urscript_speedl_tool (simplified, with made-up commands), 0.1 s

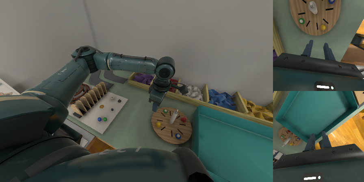R 466 227 59, -1 100 -1, 56 0 -83, 24. L 99 361 279, 1 100 1, -53 1 -85, 37. Base. Head 26 43. Camera 1328, 0 68 73, 100 0 0

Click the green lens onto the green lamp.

right: speedl(in_tool([0.000, 0.000, 0.000, 0.00, 0.00, 0.00]), a=5)
right: rq_move(199)
left: speedl(in_tool([-0.225, 0.145, 0.079, 0.00, 0.00, 0.00]), a=5)
left: rq_move(170)
set_base([0.000, 0.000, 0.00])
set_head([0.00, 0.00])
